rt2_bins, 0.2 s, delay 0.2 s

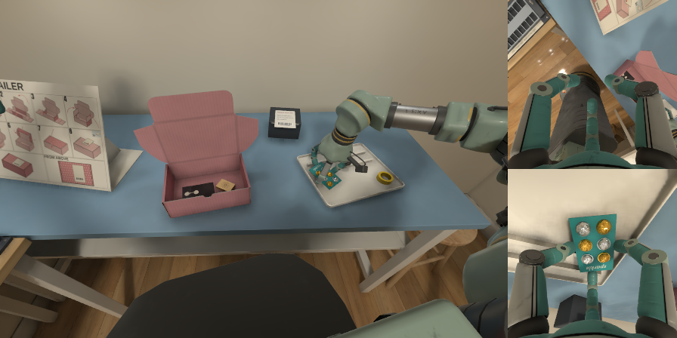R 496 -360 24, 17 2 -99, 21 98 6, 60, tips 0 -36 146, 37 22 146, -31 18 146. L 460 297 344, 17 0 -99, 92 -34 16, 44, tips 0 30 147, 25 -15 147, -26 -15 147. Base. Head -15 46. Camera 103 -21 512, 67 -18 -72, -26 -97 0

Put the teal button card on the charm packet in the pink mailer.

0 128 128 147 128 128 128 192 128 131 128 126 127 128 130 126 127 128 128 128 128 128 128 176 128 128 128 128 128 128 128 128 128 128 128 128 128 128
